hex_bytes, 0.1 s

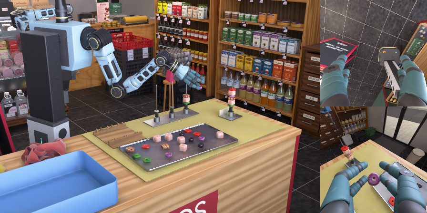R 195 517 1750, 84 54 -11, -13 0 -99, 24, tips 19 -20 131, 19 20 131, -19 21 131, -19 -21 131. L -592 448 2452, 0 100 0, 84 0 -55, 112, tips 19 66 131, 19 -66 131, -19 -66 131, -19 66 131. Base. Camera 751, 0 34 94, 100 0 0

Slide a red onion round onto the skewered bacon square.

7E270A7787B6802831C8080080080080080080080080080080080C7FF800800800800800800000800800800800800800800800800800800800800800800
